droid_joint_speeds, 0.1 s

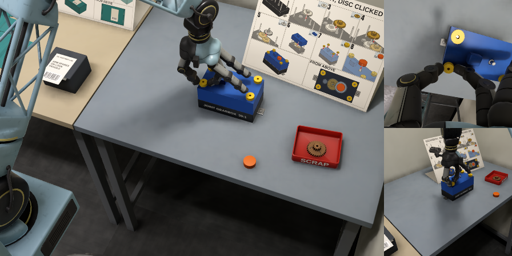R joints 12 36 -12 103 11 42 49, 681 -236 118, 0 0 -100, 19 -98 0, 19, tips 0 -21 176, 30 125 156, 0 22 177, -30 127 155. Torso joints 484. Base. Camera -259 -683 1291, 53 28 -80, 39 -92 -6

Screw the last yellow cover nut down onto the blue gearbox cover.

[-0.37, 0.05, -0.48, 0.02, 0.39, 0.03, 1.54, 0.97, 0.000, 0.000, 0.000, 0.000, 0.000, 0.000, 0.000, 0.000, 0.000, 0.000, 0.000, 0.000, 0.000, 0.000, 0.000, 0.00]
